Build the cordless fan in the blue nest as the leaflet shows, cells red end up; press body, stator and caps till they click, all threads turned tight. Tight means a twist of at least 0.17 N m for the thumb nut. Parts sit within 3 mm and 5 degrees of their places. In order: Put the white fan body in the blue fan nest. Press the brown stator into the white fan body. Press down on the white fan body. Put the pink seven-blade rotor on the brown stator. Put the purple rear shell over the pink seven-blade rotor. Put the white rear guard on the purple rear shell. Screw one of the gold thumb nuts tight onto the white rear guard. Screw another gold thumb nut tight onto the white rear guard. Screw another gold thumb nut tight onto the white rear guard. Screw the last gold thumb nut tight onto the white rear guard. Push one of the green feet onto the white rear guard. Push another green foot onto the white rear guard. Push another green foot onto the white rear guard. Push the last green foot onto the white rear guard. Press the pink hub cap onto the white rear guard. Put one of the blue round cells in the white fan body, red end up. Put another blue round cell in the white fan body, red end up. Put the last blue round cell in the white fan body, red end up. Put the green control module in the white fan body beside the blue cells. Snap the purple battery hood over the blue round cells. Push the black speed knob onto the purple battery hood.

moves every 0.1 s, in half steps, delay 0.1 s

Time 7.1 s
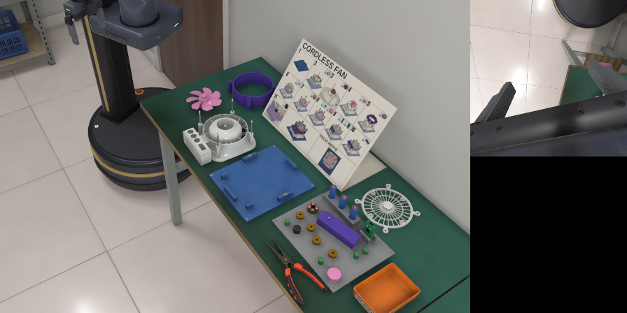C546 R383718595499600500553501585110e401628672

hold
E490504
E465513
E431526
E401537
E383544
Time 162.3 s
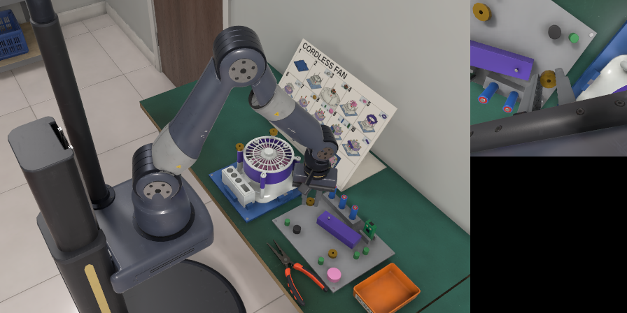C546 R556763459501600500400501500022e502638451

R487458563500400500500
R487458563500400500500
R489458562502400501500
R490458560502400501500
R490464553502402501500
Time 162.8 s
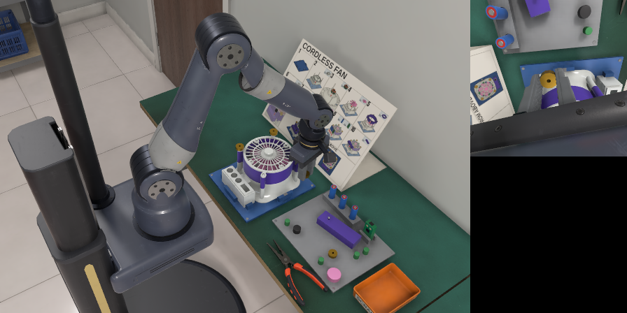C546 R553752477500600500442500419022e494635456

R492470545500402500500
R493476536501408498500
R494480532503422499500
R493484533502454501500
R494488534
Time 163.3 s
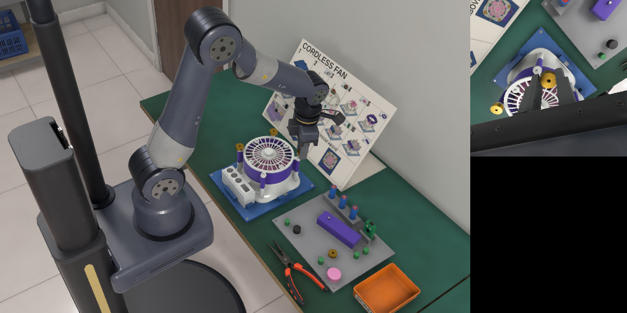C546 R551745488501600500520500402022e491634459

R496494521500498500500
R497498508
hold
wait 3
R499498497
hold
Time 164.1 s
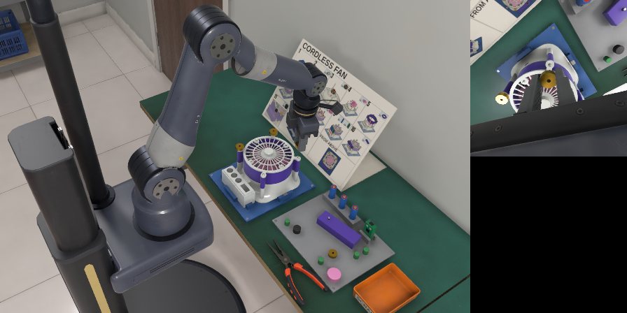C546 R550744492500600500523500403022e491634460

hold
R499500497
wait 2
R499520497
R499538497
R501540498
R499532497
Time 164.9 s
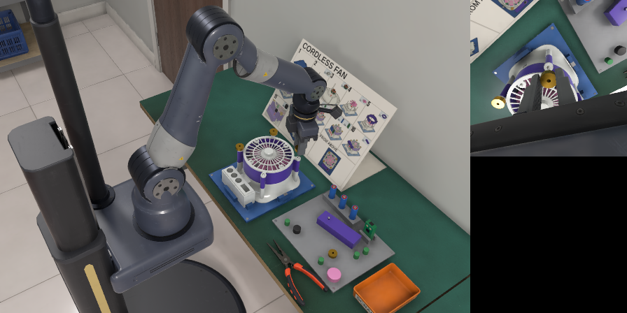C546 R550749492500600500523500403022e494636462

R499524497
R499516497
R498508499
hold
hold
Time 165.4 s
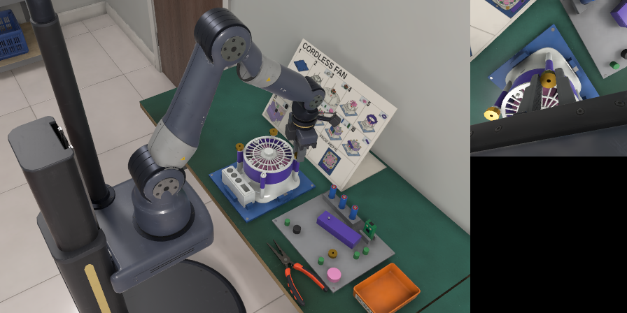C546 R550754492500600500523500403022e496637463

R499500497500550500500
R499500497500598500500
R499500497500616500500
R499500497500618500500
R499500497500618500500
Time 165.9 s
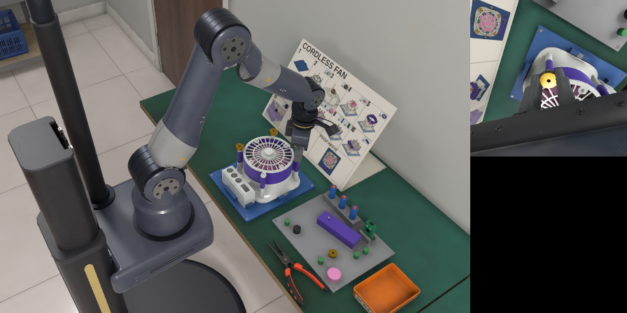C546 R550754492501600501455501411022e496637463

R499500497499616502500
R501500498499616502500
R501500498500618500500
R501500498500616500500
R501500498499616502500
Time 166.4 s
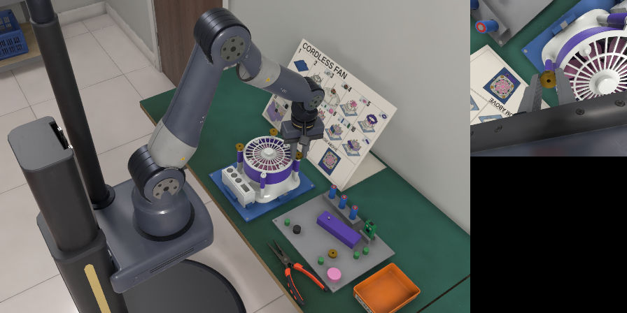C546 R550754492501600501400501500022e496637463

R501500498500618500500
R501500498500618500500
R501500498500618500500
R501500498500618500500
R502500497500616500500
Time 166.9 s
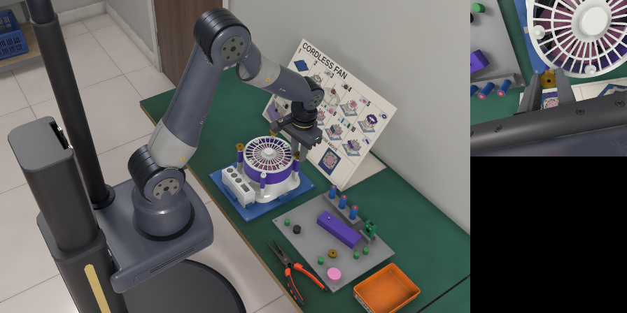C546 R550754492501600500456500590022e496637463

R502500497500618500500
R502500497500618500500
R502500497500618500500
R502500497500616500500
R502500497500618500500
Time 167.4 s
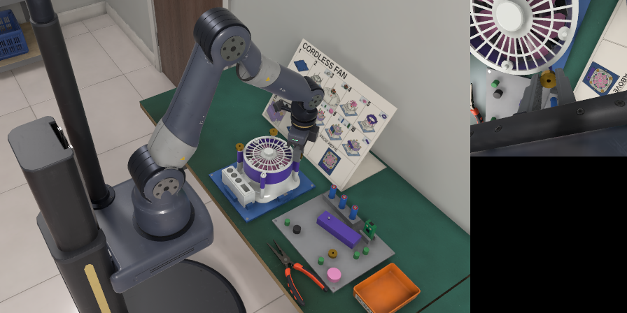C546 R550754492501600500561500580022e496637463

R501500496500618500500
R501500496500616500500
R501500496500616500500
R501500496500618500500
R501500496500618500500
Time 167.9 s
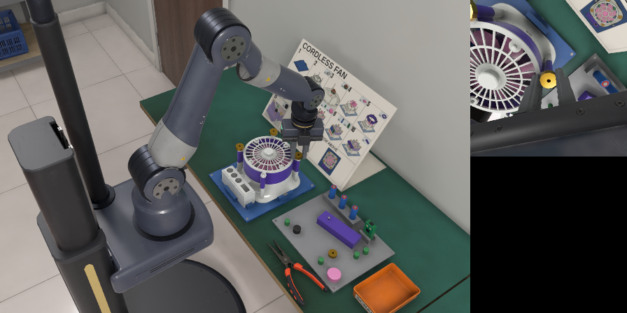C546 R550754492501600500598499482022e496637463

R501500496500608500500
R499500497500568500500
R499500497500524500500
hold
hold
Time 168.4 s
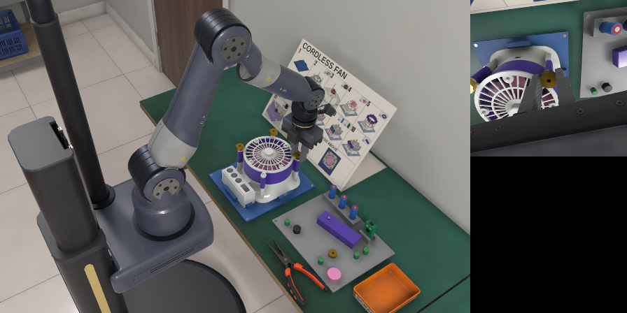C546 R550754492501600500568500427022e496637463

R499500497500500500510
R499500497500500500509
R499500497
hold
R500500500500490500500
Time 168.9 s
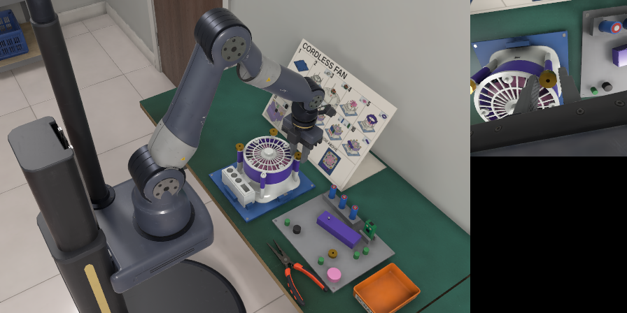C546 R550754492501600500568500426031e496637463

R500498500500452500500
R501498498500410500500
R499498497500392500500
R498500499502390501500
R498500499502388501500
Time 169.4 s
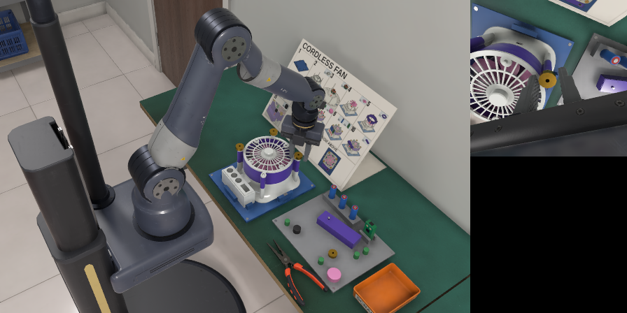C546 R550754492501600500599499484031e496637463

R501500498501388498500
R500498500501388498500
R498498499500390500500
R498498499500386500500
R498500499500388500500
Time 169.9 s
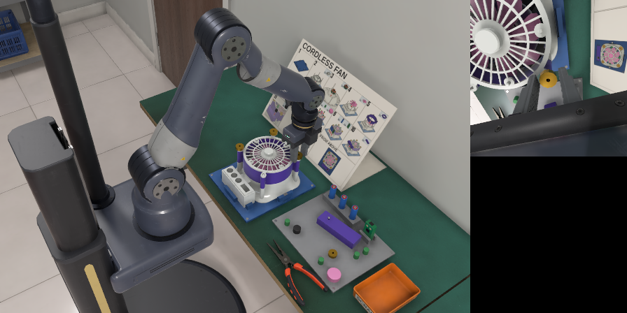C546 R550754492501600500563500578031e496637463

R498500499500388500500
R501500498500388500500
R501498498500388500500
R498498499500388500500
R498500499500388500500
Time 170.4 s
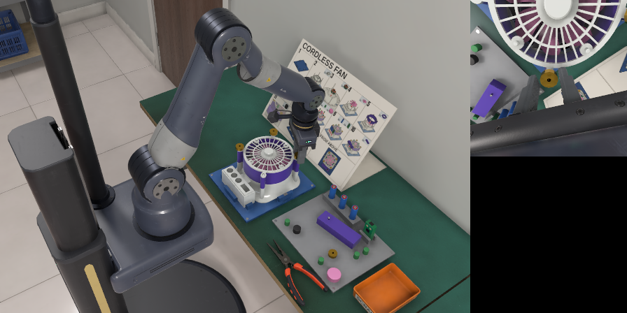C546 R551754492501600500462500593031e496637463

R500500500500390500500
R501498498500390500500
R499498497501388498500
R498500499501388498500
R498500499500388500500
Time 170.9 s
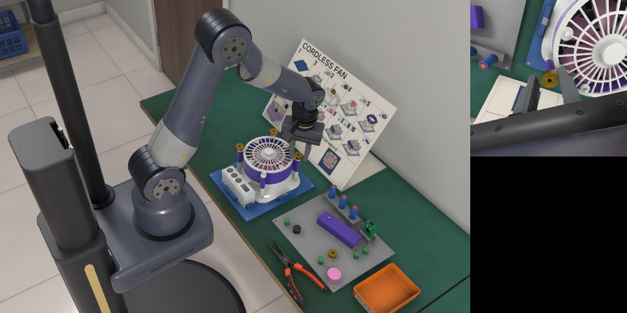C546 R551754492501600500401501513031e496637463

R498498499500388500500
R501498498500390500500
R500500500500388500500
R498500499500388500500
R498498499500388500500
